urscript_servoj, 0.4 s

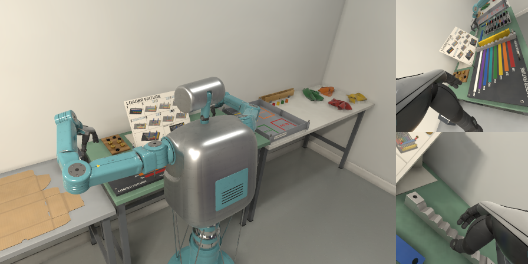R joints 76 57 -65 61 75 -52 2, 636 -483 49, 0 0 -100, 100 0 0, 36, tips 15 21 124, 24 72 126, 7 72 125. L joints 91 95 -62 109 115 -76 -29, 400 418 228, 0 0 -100, -71 71 0, 96, tips 15 12 123, 21 -106 124, 4 -106 125. Torso joints 274. Base. Camera -765 658 970, 69 -51 -50, -57 -82 5
servoj([1.3269, 0.9897, -1.1324, 1.0668, 1.3094, -0.9062, 0.0381]) # right
rq_move(160) # right
set_thumb([0.015, 0.021, 0.124]) # right
set_index([0.024, 0.072, 0.126]) # right
set_middle([0.007, 0.072, 0.125]) # right
servoj([1.5849, 1.6596, -1.0824, 1.8965, 2.0143, -1.3278, -0.5136]) # left
rq_move(0) # left
set_thumb([0.015, 0.012, 0.123]) # left
set_index([0.021, -0.106, 0.124]) # left
set_middle([0.004, -0.106, 0.125]) # left
set_torso([0.274])
set_base([0.000, 0.000, 0.0000])

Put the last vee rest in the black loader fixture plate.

servoj([1.2724, 0.9591, -1.1290, 1.0163, 1.3120, -0.8415, 0.0110]) # right
rq_move(159) # right
set_thumb([0.015, 0.022, 0.124]) # right
